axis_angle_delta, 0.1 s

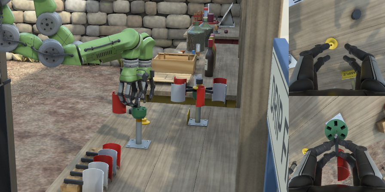R 514 16 170, 0 2 -100, -49 -87 -1, 4, tips 18 -10 146, 18 10 146, -18 10 146, -18 -10 146. L 510 294 111, 0 0 -100, 30 95 0, 37, tips 19 27 147, 18 -26 147, -18 -26 147, -18 26 146. Base. Camera 929 -1780 718, -19 94 -27, 98 20 1

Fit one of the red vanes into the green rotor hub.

right position: 0.0 0.0 0.0; gripper: 0.3; thumb: 0.0 0.0 0.0; index: 0.0 0.1 0.1; middle: 0.0 0.0 0.0; ring: 0.0 -0.1 0.1
left position: 0.0 0.0 0.0; gripper: 3.7; thumb: 0.0 0.0 0.0; index: 0.0 0.0 0.0; middle: 0.0 -0.1 0.0; ring: 0.0 0.0 0.0
base: 0.0 0.0 0.0
